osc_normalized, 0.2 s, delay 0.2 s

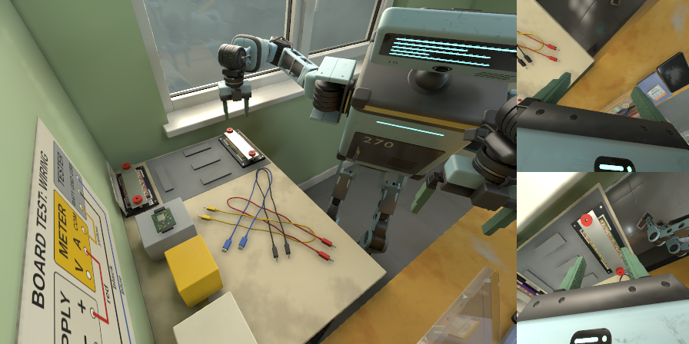R 171 -562 148, 0 0 -100, -63 78 0, 65. L 469 74 234, 0 0 -100, 0 100 0, 110. Base. Camera 864 -153 606, -66 -30 -69, -42 91 0

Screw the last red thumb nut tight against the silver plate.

done
